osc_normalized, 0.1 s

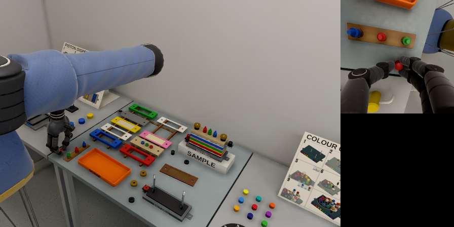R 476 173 24, -6 0 -100, -99 -11 6, 8, tips 0 -16 177, 15 14 178, -15 14 178. Base. Camera -131 -750 948, 72 41 -56, 54 -84 7

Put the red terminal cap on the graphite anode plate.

[0.000, 0.000, 0.019, 0.000, 0.000, 0.000, 1.00, 0.000, 0.000, 0.000, 0.000, 0.000, 0.000, 0.000, 0.000, 0.000, 0.000, 0.000, 0.000]
